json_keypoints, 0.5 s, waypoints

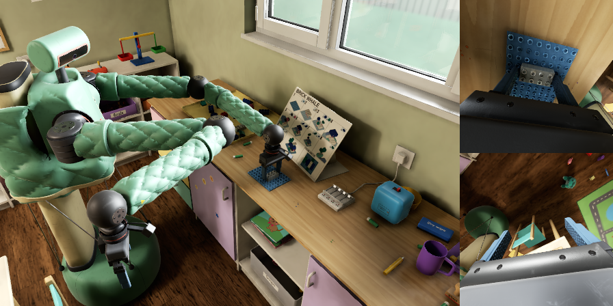R 259 -764 958, 0 0 -100, 0 -100 0, 110. L 854 -267 750, 0 0 -100, -93 -36 0, 71. Camera 420 -1374 1712, 18 79 -58, 97 -24 -3
{"right": {"points": [259.2, -764.2, 1078.4, 258.9, -699.0, 958.6, 258.9, -829.0, 958.3]}, "left": {"points": [854.1, -267.6, 869.8, 811.8, -283.3, 749.7, 896.4, -251.1, 749.8]}}

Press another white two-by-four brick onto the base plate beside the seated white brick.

{"right": {"points": [259.4, -764.3, 1078.3, 259.1, -699.1, 958.4, 259.1, -829.1, 958.1]}, "left": {"points": [853.6, -265.8, 884.2, 810.4, -281.7, 764.1, 896.8, -248.9, 764.3]}}
